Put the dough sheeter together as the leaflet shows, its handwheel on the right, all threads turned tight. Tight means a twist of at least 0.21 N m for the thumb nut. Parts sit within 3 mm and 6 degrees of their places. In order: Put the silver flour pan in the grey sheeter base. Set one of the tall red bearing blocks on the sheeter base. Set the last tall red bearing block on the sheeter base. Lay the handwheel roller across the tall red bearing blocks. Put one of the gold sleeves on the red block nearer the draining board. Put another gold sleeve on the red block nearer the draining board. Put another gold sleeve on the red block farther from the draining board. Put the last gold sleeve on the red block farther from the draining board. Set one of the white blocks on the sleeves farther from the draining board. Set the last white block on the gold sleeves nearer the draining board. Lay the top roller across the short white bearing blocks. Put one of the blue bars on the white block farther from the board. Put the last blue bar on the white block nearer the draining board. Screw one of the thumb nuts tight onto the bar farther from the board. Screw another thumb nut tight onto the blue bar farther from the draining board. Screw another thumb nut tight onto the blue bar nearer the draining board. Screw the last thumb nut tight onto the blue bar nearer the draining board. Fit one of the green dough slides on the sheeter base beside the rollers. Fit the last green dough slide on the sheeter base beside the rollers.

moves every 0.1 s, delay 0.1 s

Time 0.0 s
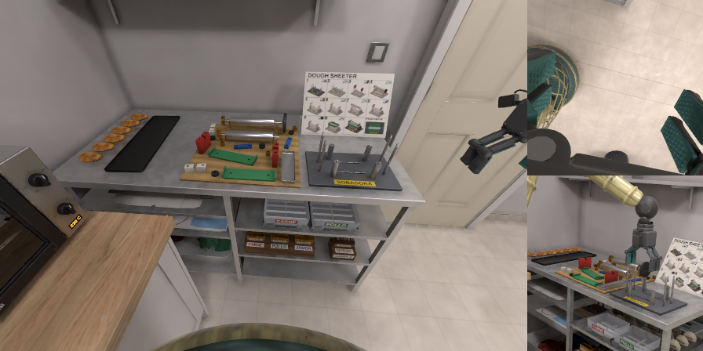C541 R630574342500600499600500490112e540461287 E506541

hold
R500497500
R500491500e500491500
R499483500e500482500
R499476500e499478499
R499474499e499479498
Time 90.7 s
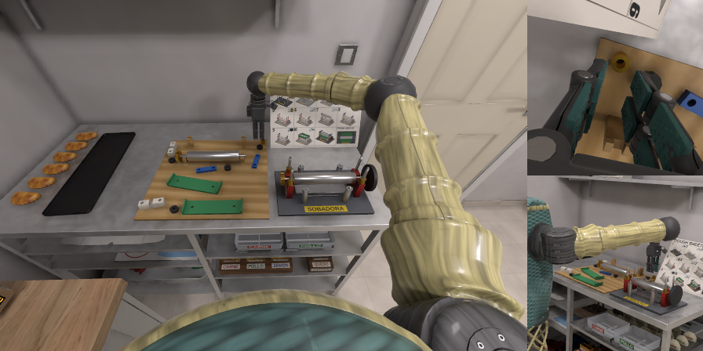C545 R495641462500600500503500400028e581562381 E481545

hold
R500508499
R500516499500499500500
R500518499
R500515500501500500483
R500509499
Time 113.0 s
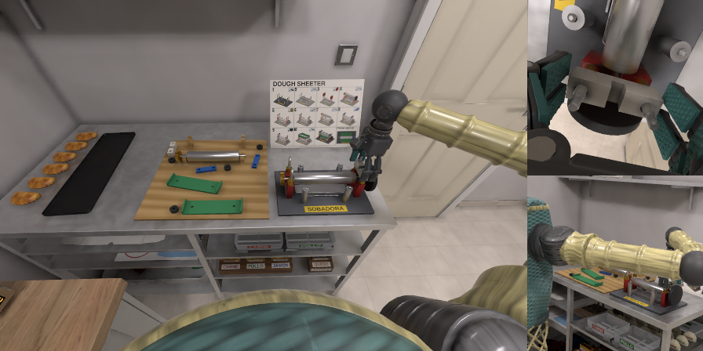C545 R587624387501600500497500600092e673575303 E481545

R492467502
R479471507
R465480511500500500503
R452487515500499500500
R445492517e471479548
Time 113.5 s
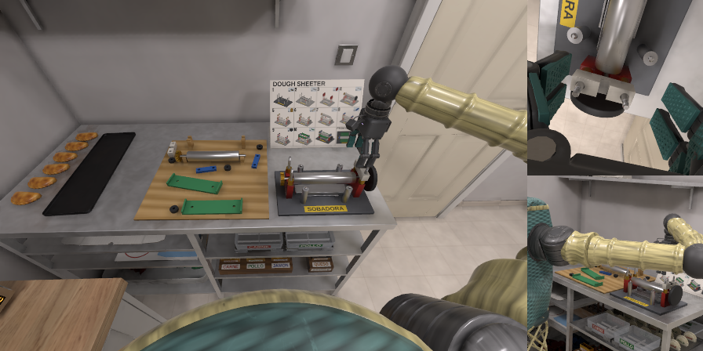C545 R575611390501600501496499600094e666567317 E481545

R442496518e466480550
R441499518500499500500e464481548
R441500518e461481546
R441501518e460484543
R441502519500499501500e458487541
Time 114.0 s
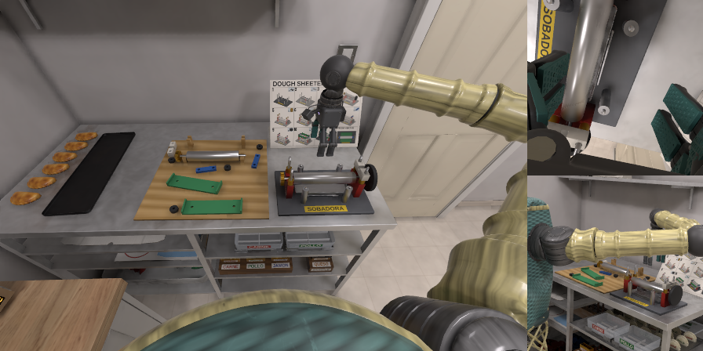C545 R544609400502600500495500600095e645556344 E481545

R441504519
R442505519
R442506518501499501500e452492534
R442506518e450495532
R442506518e450496529
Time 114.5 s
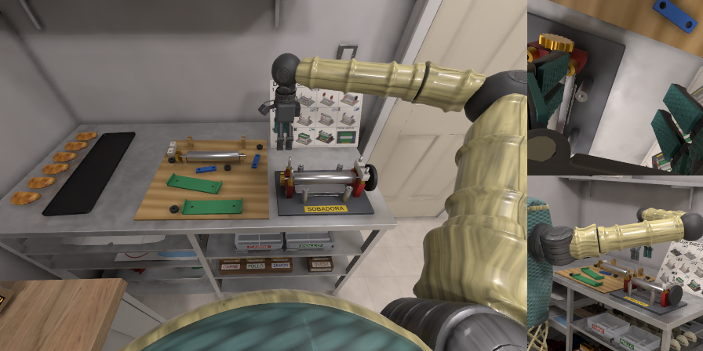C545 R511612410501600499493501600095e618551364 E481545

R442507518e448498527
R442508519501499501500e445499525
R442508519e445501522
R442509519e445502519
R443509519501499500500e443505517
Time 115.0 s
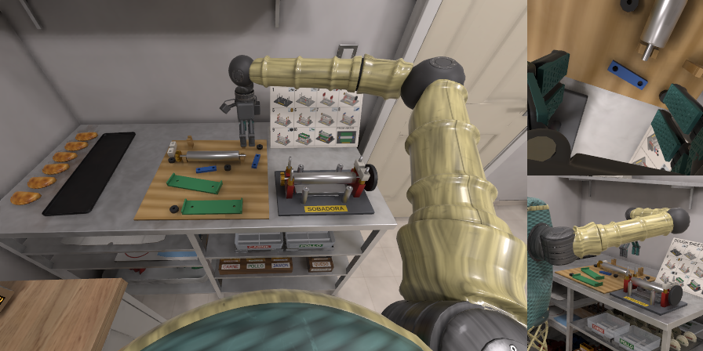C545 R479616420501600499492501600095e587550377 E481545

R443510519e443507514
R443510519e442507511
R443511519502499501500e441507508
R443512519e440509505
R443512519e439512502
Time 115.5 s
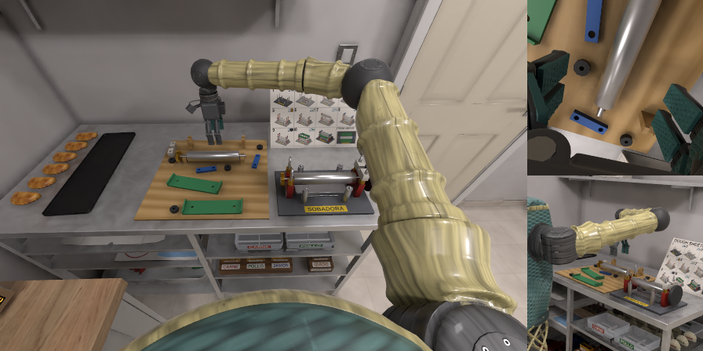C545 R448622430501600499490501600095e553555383 E481545

R444513519501499501500e437514499
R444514519e434515495
R445516519e431518491
R446517518e430520486
R451519517502499500500e431523481
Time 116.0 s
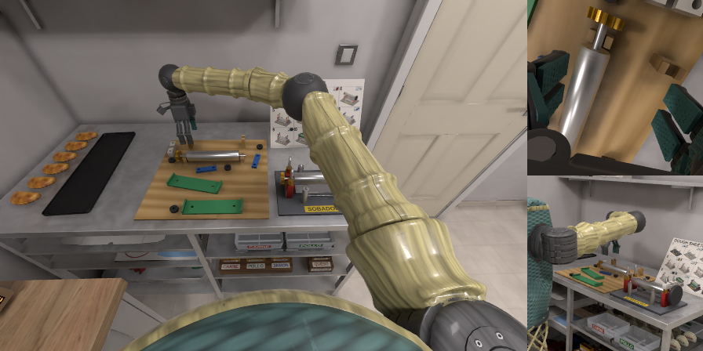C545 R416630440500600498490502599095e515564379 E481545

R456519516
R469517511
R482515506
R494508505
R500503503
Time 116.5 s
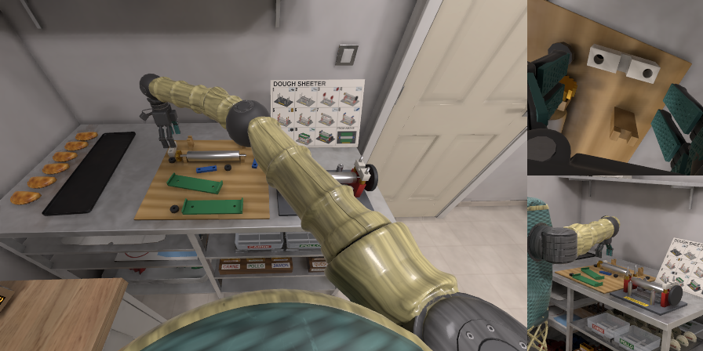C545 R398639446500600499489501599095e490574368 E481545

hold
hold
R500500500
hold
hold
R501500501
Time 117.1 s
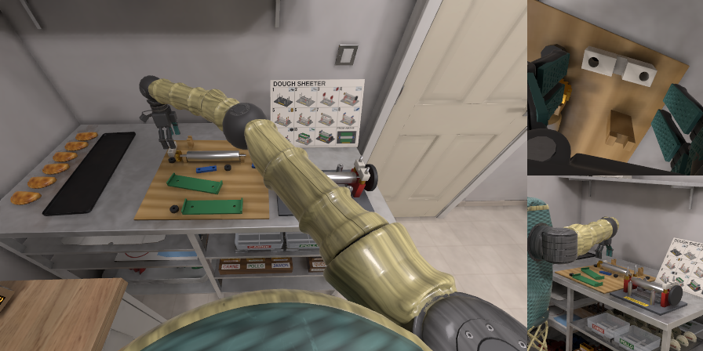C545 R398640446500600500489500599095e490574369 E481545

hold
hold
hold
R500506500
R500514501
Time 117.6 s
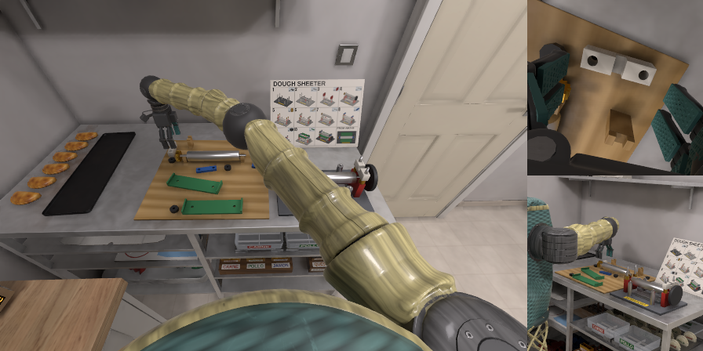C545 R399641447500600500489500599095e490574369 E481545

R500521500500499500500
R500523500
R500519500
R500513500501500500480
R500506500
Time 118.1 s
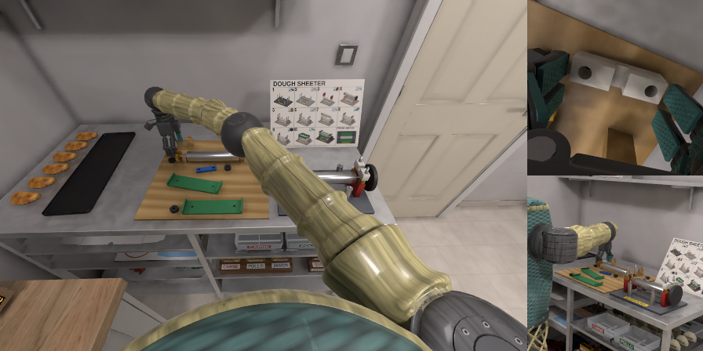C545 R399651447500600500488500599093e489580368 E481545

hold
hold
R500498500
R500492500
R500483500
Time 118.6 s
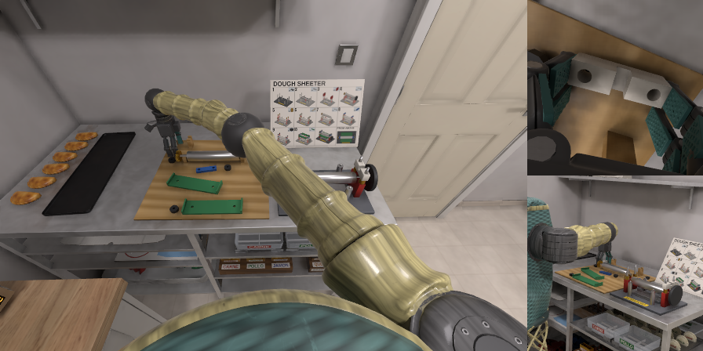C545 R399650447500600501488499599083e489579368 E481545

R502473499e508487506
R506467497
R517469492
R530472486499501500500
R541476480e569476524
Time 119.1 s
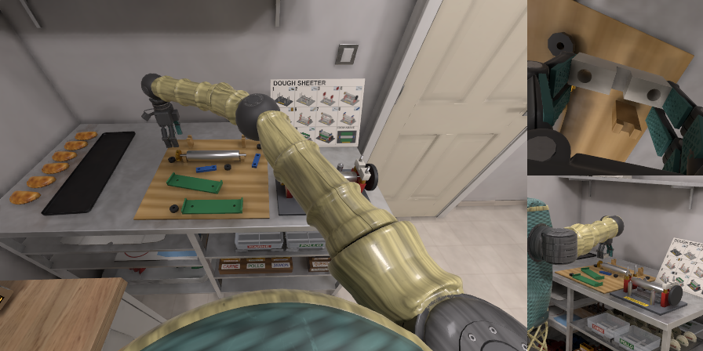C545 R406634443501600502488498599083e505566375 E481545

R548478477498501501500e573478521
R551480475e573479515
R553482474498501500500e568483510
R553483474e565484505
R554484474499501499500e563485501
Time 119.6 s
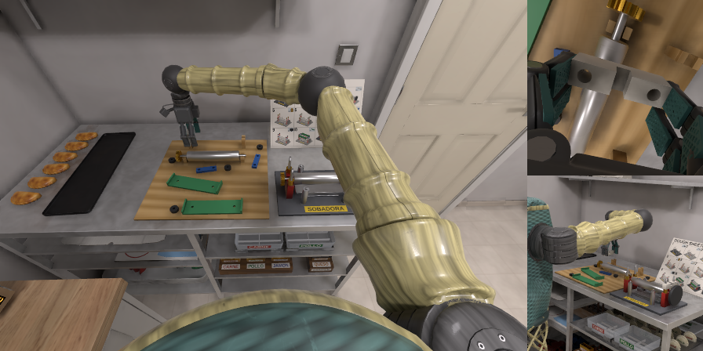C545 R433624430499600502490498599083e545555383 E481545

R555485474e561487498
R555485474498501499500e559489495
R554486473e558490492
R554488473499501499500e558491489
R555489473499501499500e558493486
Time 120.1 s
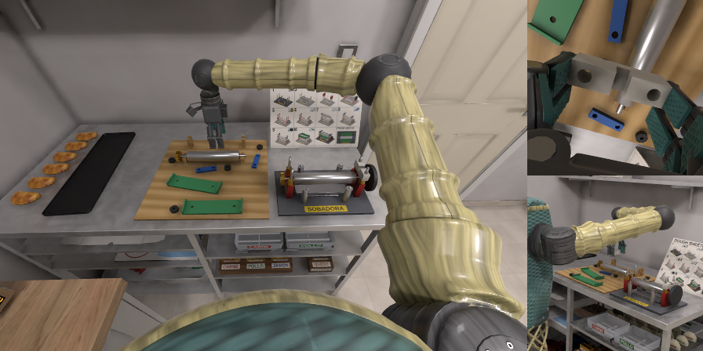C545 R463616416500600502492498600083e578549379 E481545

R556489473e558495483
R556490473498501499500e556497481
R555490474e556498478
R554491473499501500500e556501475
R555492473499502499500e554503473
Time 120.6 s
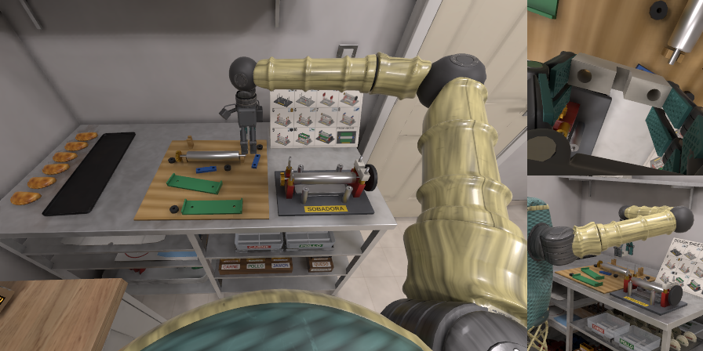C545 R494611401499600501493499600083e610547368 E481545

R556494473e554505470
R555495473499501499500e551508468
R552499474e548510467
R546502477e544512468
R533506484
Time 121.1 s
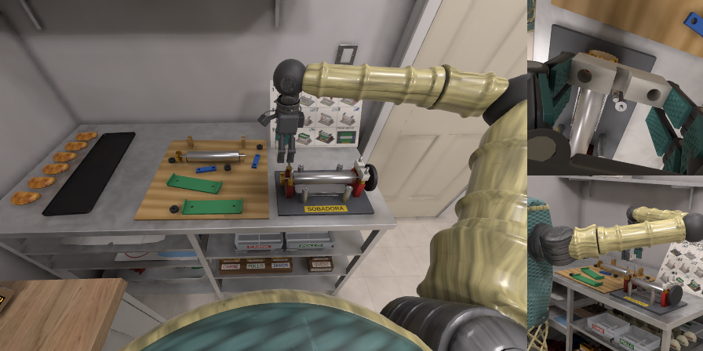C545 R523609387500600501495499600083e637552350 E481545

R519509491499501499500
R507507496
R501503499
hold
hold
hold
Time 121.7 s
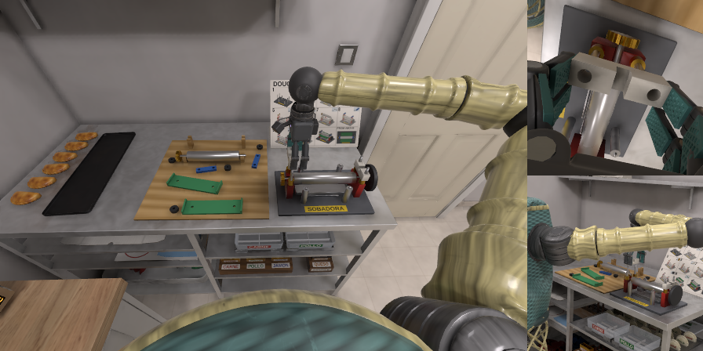C545 R528612385501600501496499600083e642554347 E481545

hold
R499499499
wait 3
R500501500
R500503500
R500504499501500500500
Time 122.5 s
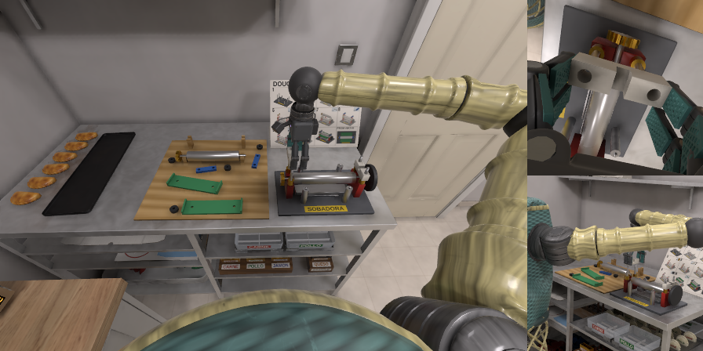C545 R528612385501600501496499600083e642554347 E481545

R500505499
R500505499
R500504500
R499504500
R499505500
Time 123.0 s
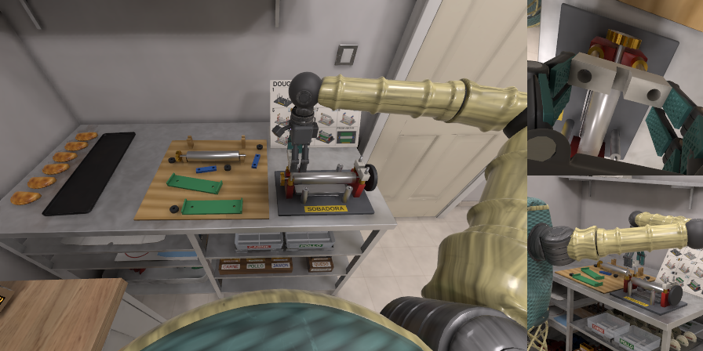C545 R528615385501600501496499600083e642555347 E481545

R500505499
R500504499
R500504500
R499505500
R499505499
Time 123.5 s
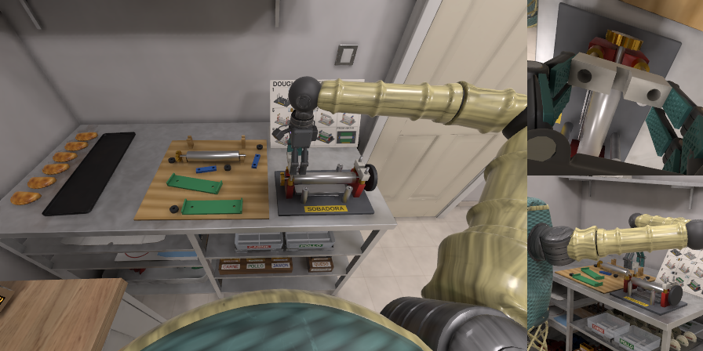C545 R528618385501600501496499600083e642556347 E481545

R500505499
R500505500
R499505500
R499504499
R500504499
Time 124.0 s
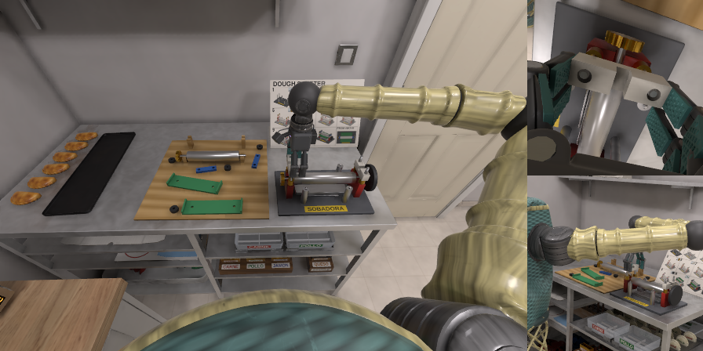C545 R528621385501600501496499600083e642557347 E481545

R500505500
R500505500
R499505500
R499505499
R500505499e501505500
